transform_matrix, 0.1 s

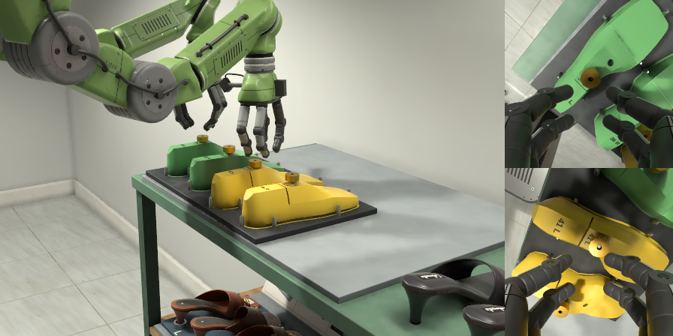R 566 -81 137, 0 -6 -100, 86 50 -3, 33, tips 19 -24 147, 18 25 147, -18 24 147, -18 -24 147. L 558 167 140, -6 -2 -100, 70 -72 -2, 33, tips 19 25 146, 18 -25 147, -18 -24 146, -18 24 146. Base. Camera -124 -1114 474, 52 80 -29, 84 -54 0
right matrix: -0.506 0.863 0.002 0.566 0.861 0.505 -0.064 -0.081 -0.056 -0.031 -0.998 0.137; gripper: 0.033; thumb: 0.019 -0.024 0.147; index: 0.018 0.025 0.147; middle: -0.018 0.024 0.147; ring: -0.018 -0.024 0.147
left matrix: 0.715 0.696 -0.059 0.558 0.696 -0.717 -0.024 0.167 -0.059 -0.024 -0.998 0.140; gripper: 0.033; thumb: 0.019 0.025 0.146; index: 0.018 -0.025 0.147; middle: -0.018 -0.024 0.146; ring: -0.018 0.024 0.146
base: 0.000 0.000 0.000

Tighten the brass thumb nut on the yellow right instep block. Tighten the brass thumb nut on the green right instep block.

right matrix: -0.824 0.567 -0.009 0.565 0.566 0.822 -0.063 -0.091 -0.029 -0.057 -0.998 0.138; gripper: 0.036; thumb: 0.019 -0.026 0.147; index: 0.018 0.026 0.147; middle: -0.018 0.026 0.147; ring: -0.018 -0.026 0.147
left matrix: 0.353 0.934 -0.062 0.559 0.935 -0.354 -0.013 0.157 -0.034 -0.054 -0.998 0.143; gripper: 0.035; thumb: 0.019 0.026 0.146; index: 0.018 -0.026 0.147; middle: -0.018 -0.026 0.146; ring: -0.018 0.026 0.146
